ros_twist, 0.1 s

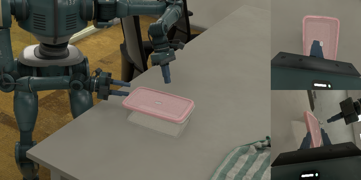R 320 278 101, 30 95 -5, 4 4 100, 35. L 386 426 172, 37 19 -91, 62 -78 9, 0. Camera 1788 -145 959, -83 26 -49, 25 96 9

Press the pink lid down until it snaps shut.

right_twist: {linear: {x: 0.026, y: 0.034, z: 0.000}, angular: {x: 0.00, y: 0.00, z: 0.00}}
right_gripper: {position: 0.035}
left_twist: {linear: {x: 0.052, y: -0.049, z: -0.066}, angular: {x: 0.00, y: 0.00, z: 0.00}}
left_gripper: {position: 0.000}
